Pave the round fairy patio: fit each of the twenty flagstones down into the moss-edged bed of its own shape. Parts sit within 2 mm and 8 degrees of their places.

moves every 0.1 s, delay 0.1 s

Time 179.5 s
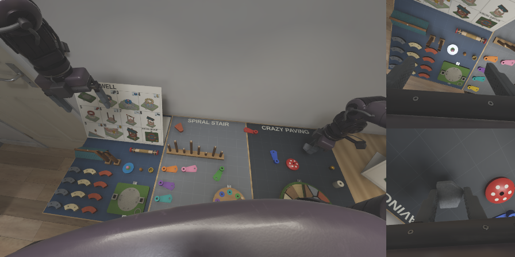C556 R643661327501600501438501421040e631552265 L419591332500600500599500514110e393509263 E492556

R476500453499495500500
R476499452499496501500e502498460
R477499452500496501500e499498458
R477499452500495500500e498496458
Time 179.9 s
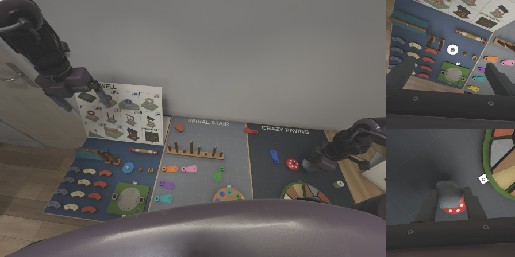C556 R633661306501600500444500417040e634549245 L419591332500600500599500514110e393509263 E492556

R477499452500495500500e495495461
R476500453500495501500
R476500452500495501500
R477500452500495500500
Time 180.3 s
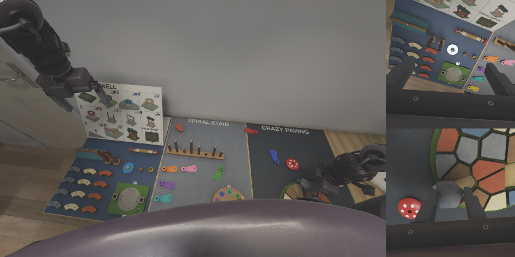C556 R622662286500600501451501413040e632547226 L419591333500600500599500514110e393509264 E492556

R478500454500495500500e487488467
R481502460500495500500e488491473
R486504469500496500500e492492485
R491505480499497500500e496495492
